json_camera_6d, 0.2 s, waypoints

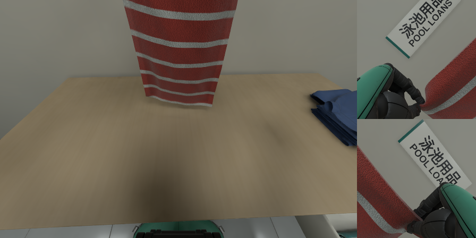R 123 -349 168, 8 4 100, -21 -98 6, 0, tips 14 39 126, 19 53 126, 4 52 127, -12 47 122, -27 49 109. L -127 -357 162, 1 2 100, -28 96 -2, 0, tips 8 -44 122, 19 -51 124, 7 -45 63, -10 -43 56, -22 -42 51. Base. Head 0 35. Camera 1196, 0 -66 -75
{"right": {"position": [0.123, -0.349, 0.168], "rotation": [-0.974, 0.217, 0.069, -0.214, -0.975, 0.057], "gripper": 0.000, "thumb": [0.014, 0.039, 0.126], "index": [0.019, 0.053, 0.126], "middle": [0.004, 0.052, 0.127], "ring": [-0.012, 0.047, 0.122], "little": [-0.027, 0.049, 0.109]}, "left": {"position": [-0.127, -0.357, 0.162], "rotation": [0.958, 0.285, -0.019, -0.285, 0.958, -0.016], "gripper": 0.000, "thumb": [0.008, -0.044, 0.122], "index": [0.019, -0.051, 0.124], "middle": [0.007, -0.045, 0.063], "ring": [-0.010, -0.043, 0.056], "little": [-0.022, -0.042, 0.051]}, "base": [0.000, 0.000, 0.000], "head": [0.000, 0.612]}

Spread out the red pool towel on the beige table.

{"right": {"position": [0.125, -0.355, 0.166], "rotation": [-0.974, 0.209, 0.089, -0.205, -0.978, 0.043], "gripper": 0.000, "thumb": [0.017, 0.064, 0.117], "index": [0.019, 0.037, 0.121], "middle": [0.005, 0.043, 0.123], "ring": [-0.012, 0.047, 0.122], "little": [-0.028, 0.049, 0.109]}, "left": {"position": [-0.127, -0.357, 0.164], "rotation": [0.960, 0.281, -0.016, -0.281, 0.959, -0.017], "gripper": 0.000, "thumb": [0.017, -0.060, 0.116], "index": [0.020, -0.035, 0.116], "middle": [0.007, -0.045, 0.063], "ring": [-0.010, -0.044, 0.055], "little": [-0.021, -0.042, 0.051]}, "base": [0.000, 0.001, 0.000], "head": [-0.006, 0.612]}
